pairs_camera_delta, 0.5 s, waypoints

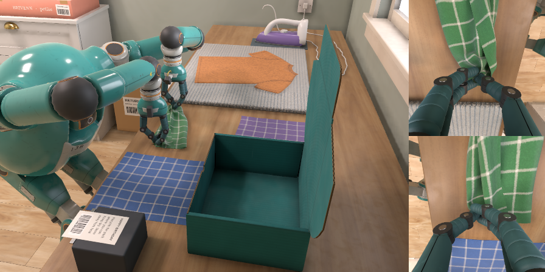R -153 8 1136, 3 85 53, 100 1 -7, 0, tips 0 -4 145, 12 -2 145, -12 7 147. L -104 -118 1273, 1 85 53, -97 -11 19, 0, tips 0 5 146, 12 -5 147, -12 -5 147. Base. Camera 1382, 0 -85 -53

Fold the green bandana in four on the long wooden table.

R: position x=+0 y=+2 z=+1 rotation rx=+0.0 ry=-0.1 rz=+0.3 thumb thumb_x=+0 thumb_y=+30 thumb_z=-21 index index_x=+0 index_y=-19 index_z=-12 middle middle_x=+0 middle_y=-26 middle_z=-15 | L: position x=+48 y=-30 z=-21 rotation rx=+0.0 ry=+0.0 rz=+0.0 grip=+1 thumb thumb_x=+0 thumb_y=-32 thumb_z=-22 index index_x=+0 index_y=+27 index_z=-15 middle middle_x=+0 middle_y=+25 middle_z=-15
